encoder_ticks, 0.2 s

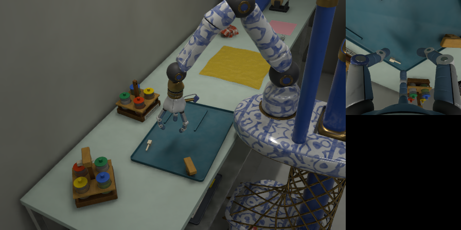R joints -26 26 11 116 -8 33 -65, 414 259 949, 9 8 -99, -31 95 4, 67, tips 0 -41 146, 36 21 146, -36 21 146. Torso joints 577. Base. Camera -196 1207 1927, 42 -65 -63, -87 -49 -7
1748,2341,2177,3363,1954,2419,1307,67,0,-41,146,36,21,146,-36,21,146,577,0,0,2048

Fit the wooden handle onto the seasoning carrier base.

1693,2336,2198,3393,1918,2390,1311,67,0,-41,146,36,21,146,-36,21,146,577,0,0,2048
